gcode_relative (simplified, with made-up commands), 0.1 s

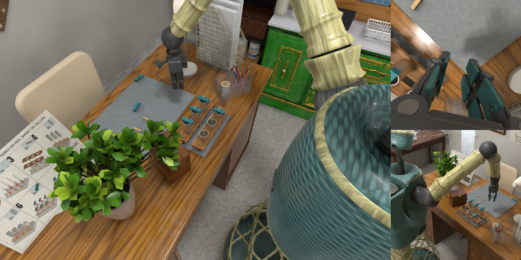R 662 -436 165, -1 0 -100, 34 -94 0, 31. Base. Camera 296 335 942, 21 -56 -80, -95 -32 -3

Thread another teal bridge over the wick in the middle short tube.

G91 G1 X23.3 Y-4.3 Z-5.3 A0.1 B-0.2 C3.9 S30.5
